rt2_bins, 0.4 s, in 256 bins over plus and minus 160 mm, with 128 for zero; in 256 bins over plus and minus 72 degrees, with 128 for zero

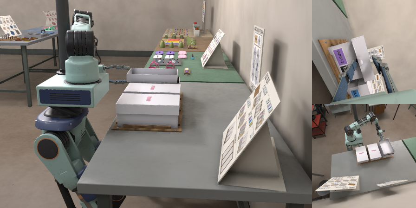R 118 506 118, 100 0 0, 0 0 100, 60. Base. Camera 443 -1364 524, -8 95 -29, 100 9 0

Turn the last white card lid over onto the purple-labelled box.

0 128 128 128 128 128 128 183 128 128 128
